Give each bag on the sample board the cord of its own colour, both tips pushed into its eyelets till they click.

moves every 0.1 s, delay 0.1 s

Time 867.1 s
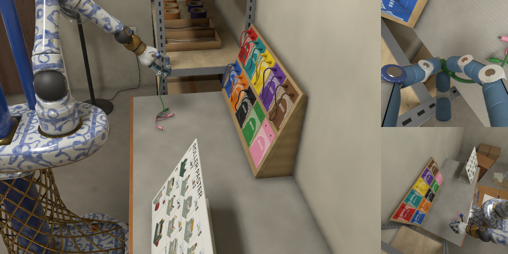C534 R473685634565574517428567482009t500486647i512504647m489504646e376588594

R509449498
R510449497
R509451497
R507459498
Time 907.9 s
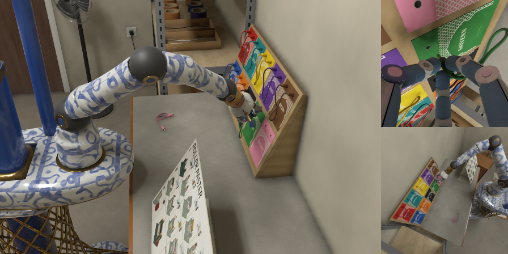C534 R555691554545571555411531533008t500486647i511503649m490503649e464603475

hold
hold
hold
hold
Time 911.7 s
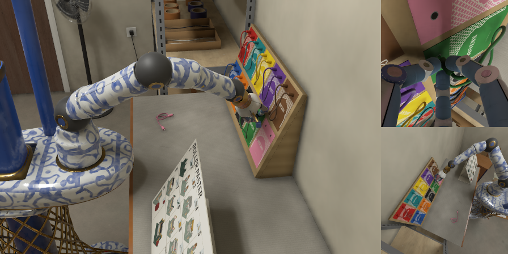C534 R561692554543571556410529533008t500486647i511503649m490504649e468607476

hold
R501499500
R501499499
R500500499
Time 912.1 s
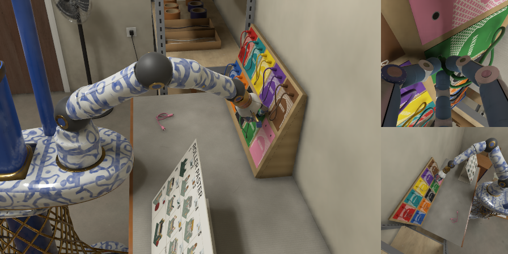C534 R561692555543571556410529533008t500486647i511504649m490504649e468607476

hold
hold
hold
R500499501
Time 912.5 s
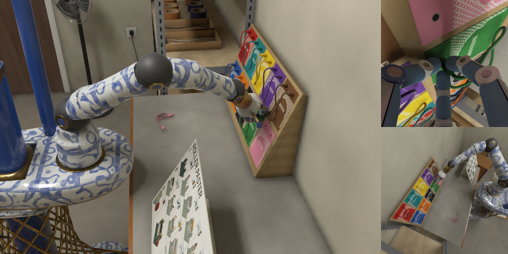C534 R561692554543571556410529533008t500486647i511504649m490504649e468607476

hold
hold
hold
R501499500
hold
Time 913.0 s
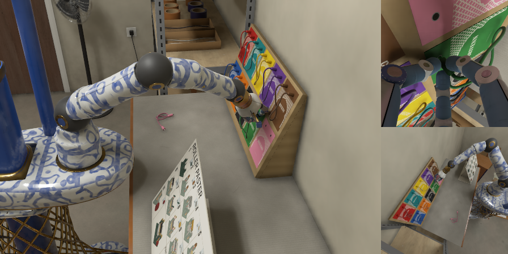C534 R561692555543571556410529533008t500486647i511504649m490504649e468607476

R501500500
hold
hold
hold
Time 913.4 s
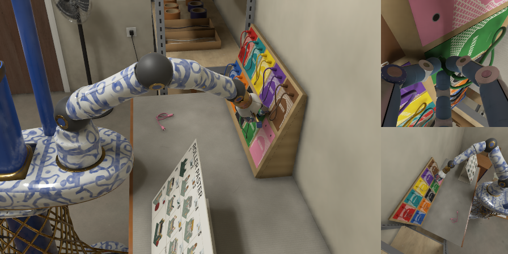C534 R561692555543571556410529533008t500486647i511504649m490504649e468608476

Ri494499498m506498498
Ri499500500m501500500
Rt500499500i501500500m499500500
Rt500498500i501500499m499501499
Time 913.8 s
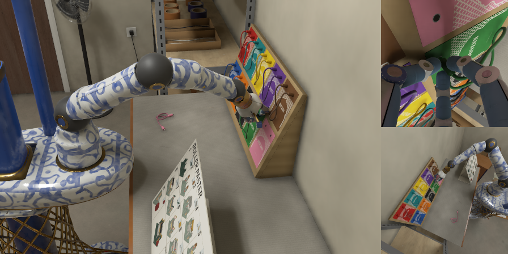C534 R562692555543571556410529533010t500486647i512505649m489505649e468608476

Rt500497500i502501499m498501499
Rt500496500i502502500m498502500
Rt500493500i506505499m493505499
Rt500493501i504504499m496504499
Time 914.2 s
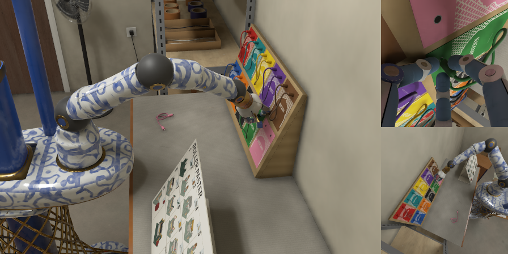C534 R562692555543571556410529533015t500484646i514506649m486506649e468608476

Rt500492501i502502499m498503499
Ri500501499m501501499
R498499501499504496500t500493501i499500499
R495501502497510488500t500493502
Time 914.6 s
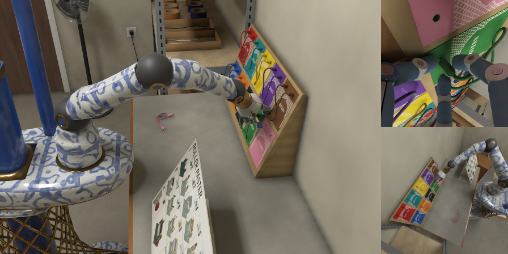C534 R562692555544571555411530534022t500481645i517509647m484509647e468608476

R492504505496516482500
R493504506496520478500t500494502e497488589
R495501505496521477500t500497502
R496500503495520478500t500503500
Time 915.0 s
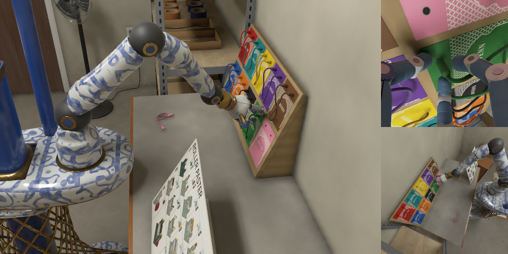C534 R560694556573557538433553551026t500474647i516509646m484509647e462595499

R496500501495516483500t500507499
R497501500497509491500t500508499
hold
hold
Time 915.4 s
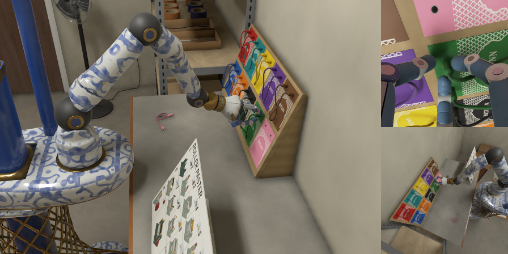C534 R560693556588542521454567559021t500481647i516509646m484509647e458596521

hold
hold
hold
R497502500
hold
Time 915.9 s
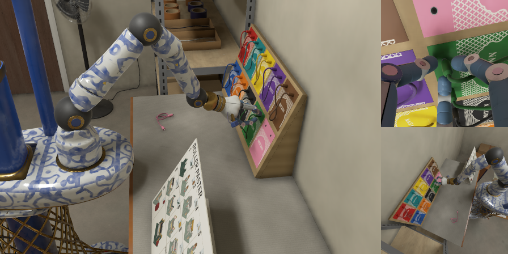C534 R560693556588542520455567559020t500482647i516509646m484509647e458597522

hold
hold
Rt500505500i496498500m505497500
hold
Rt500505500i496498500m505497500
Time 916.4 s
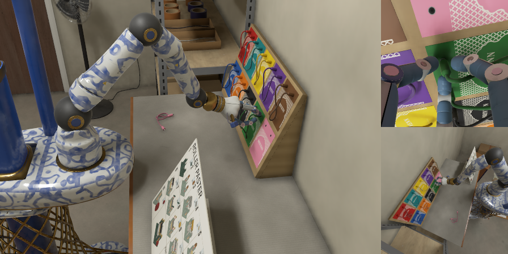C534 R560694556588542520455567559016t500485647i514508647m486508647e458597522

Rt500504500i496498500m504498500
Rt500504498i495497498m505497497
Rt500508496i489494494m512493493
Rt500510495i487493493m514492492
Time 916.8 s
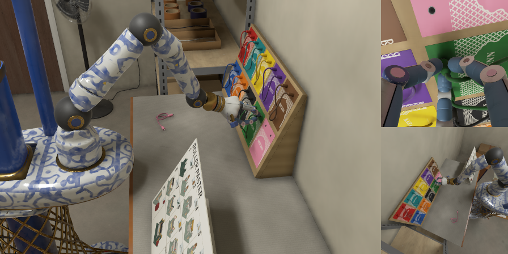C534 R560694556588542520455567559009t500489646i512506647m489506647e458597522

Ri487493493
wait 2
R499500500
R501501500
R502501500
R503502500t500510495i487493492m514492492
R504503500t500511495i485492492m515491491
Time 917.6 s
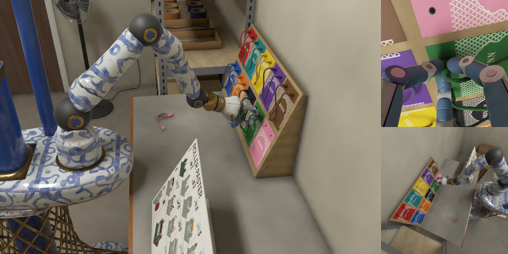C534 R560694556588542520455567559007t500490646i511506646m490506647e458597522

R505503500t500512494i484491491m517491490
R505503501
R505503501t500511494m516491490
Ri485492491
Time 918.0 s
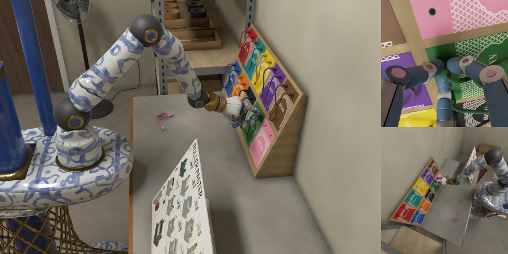C534 R561694556588542520455567559006t500490646i511506646m490506646e459598522

hold
hold
R498501500
R494499500
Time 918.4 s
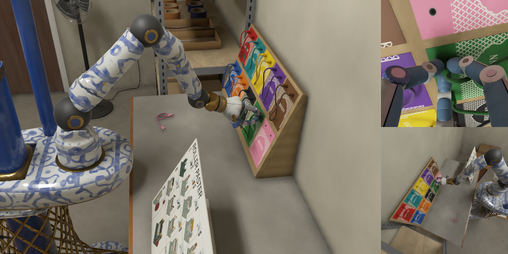C534 R561694556588542520455567559006t500490646i511506646m490506646e459598522

R494499500i484491491m517491490
hold
hold
R497500500t500511494i485492491m516491490
R498500500t500507496i489495493m511494493
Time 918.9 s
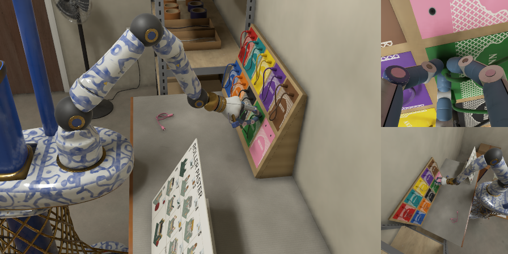C534 R561694556588542520455567559006t500490646i511505647m490505647e458597522

Rt500498499i498500498m501500498
R496499499t500492500i505504500m494504500
R494499499t500492500i506504500m494504500
R492497498t500493501i506504500m494504500
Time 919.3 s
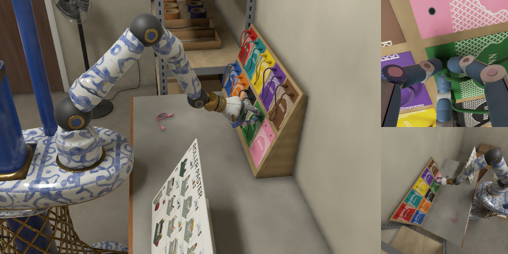C534 R561694556588542520455567559011t500487646i512506646m488506646e458597522

R484492496t500497500i503502500m497502500
R474487494501500501500
R462482496506500508500t500501500i499500500
R453481500511501516500
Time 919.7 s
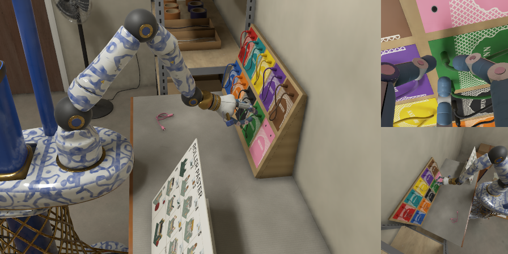C534 R554691554588542521454566559023t500480646i517510646m483510646e454593521

R449485510514501522500
R449492521514500526500
R451496529511500526500
R451498531508500525500
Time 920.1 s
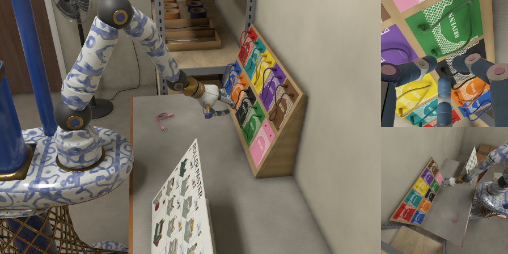C534 R533685558573562530439538570022t500481646i516510646m483510646e437580512

R451499533504500524500
R451499534501501522500
R451503535496502521500
R452510534491503521500
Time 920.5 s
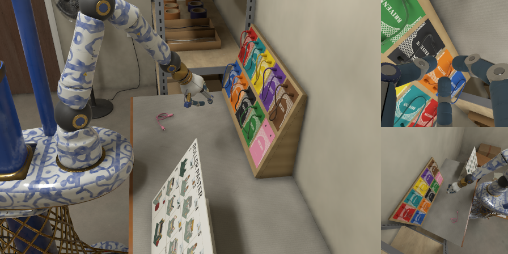C534 R511686572548581534432509573022t500481646i516510646m483510646e425576517

R453517533486504519500e508522551
R455522531483505516500e510528556
R455525530480506512500
R454527531478506508500
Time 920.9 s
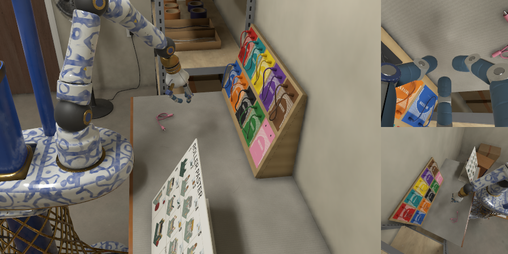C534 R491693585524596516435504576022t500481646i516510646m483510646e418581534

R455528531478507503500
R456529530477507499500
R462533525475510492500
R472537519474513487500
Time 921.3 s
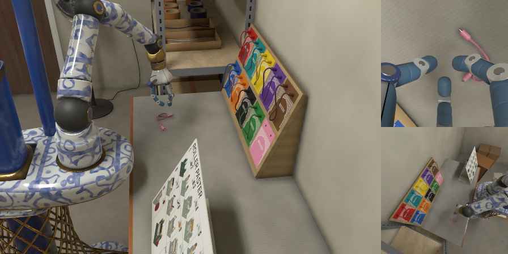C534 R471705597518596480442526577022t500481646i516510646m483510646e409597558

R484535511481510489500
R494529503491505494500e512551525
R499516498498502497500
R499505499
